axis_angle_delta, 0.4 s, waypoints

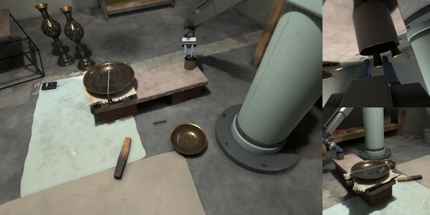R 171 -590 269, 37 72 -59, -86 50 8, 31. Camera 777 411 1036, -25 -62 -74, -92 39 -2

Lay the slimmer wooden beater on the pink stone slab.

position: 3.6 1.8 4.5; rotation: -0.16 0.43 0.89 3.7; gripper: 6.7
